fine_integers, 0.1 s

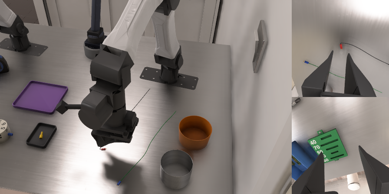R 397 -296 127, 4 0 -100, 6 100 0, 75. L 417 207 47, 4 2 -100, -100 -5 -4, 30. Camera 871 476 701, -69 -22 -69, -31 95 0
39683,-29648,12734,854,31009,-3,7500,41704,20684,4691,-22491,21313,-200,3000

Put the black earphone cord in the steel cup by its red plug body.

39681,-29645,12732,853,31010,-3,7500,41669,20692,4265,-22534,21268,-201,2200
